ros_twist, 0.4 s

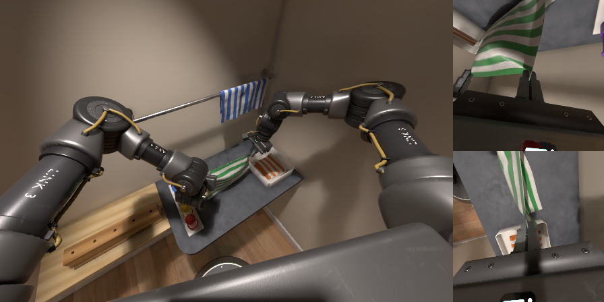R 569 -232 204, 7 22 -97, 93 34 14, 2. L 499 -7 202, 71 -27 -65, 36 93 0, 2. Base. Head -11 49. Camera 127 -17 771, 65 -13 -75, -20 -98 0

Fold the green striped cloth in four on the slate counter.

right_twist: {linear: {x: -0.068, y: -0.026, z: -0.067}, angular: {x: 0.00, y: 0.00, z: 0.00}}
right_gripper: {position: 0.000}
left_twist: {linear: {x: -0.073, y: -0.027, z: -0.069}, angular: {x: 0.01, y: 0.01, z: -0.13}}
left_gripper: {position: 0.000}
cmd_vel: {linear: {x: 0.000, y: 0.000}, angular: {z: 0.000}}
head: {pan: 0.00, tilt: 0.00}
